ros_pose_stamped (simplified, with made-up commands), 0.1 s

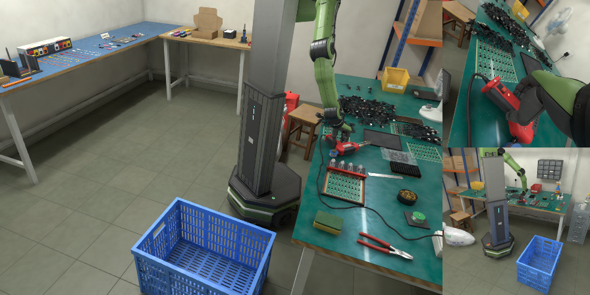R 40 -459 797, 1 -13 -99, 100 6 1, 41, tips 19 21 124, 23 79 125, 5 76 125, -10 37 59. Base. Camera -1167 -1278 1594, 44 72 -54, 86 -50 4
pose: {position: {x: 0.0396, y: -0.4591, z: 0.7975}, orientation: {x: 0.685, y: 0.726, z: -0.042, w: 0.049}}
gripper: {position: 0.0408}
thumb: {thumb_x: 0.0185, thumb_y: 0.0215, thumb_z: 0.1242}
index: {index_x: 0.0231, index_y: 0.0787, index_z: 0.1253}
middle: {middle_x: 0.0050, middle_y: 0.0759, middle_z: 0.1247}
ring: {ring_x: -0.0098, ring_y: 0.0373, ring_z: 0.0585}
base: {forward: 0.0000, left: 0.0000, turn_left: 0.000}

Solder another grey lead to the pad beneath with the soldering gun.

pose: {position: {x: 0.0403, y: -0.4589, z: 0.7874}, orientation: {x: 0.685, y: 0.724, z: -0.051, w: 0.057}}
gripper: {position: 0.0262}
thumb: {thumb_x: 0.0239, thumb_y: 0.0770, thumb_z: 0.0920}
index: {index_x: 0.0211, index_y: 0.0457, index_z: 0.1153}
middle: {middle_x: 0.0047, middle_y: 0.0474, middle_z: 0.1136}
ring: {ring_x: -0.0097, ring_y: 0.0373, ring_z: 0.0585}
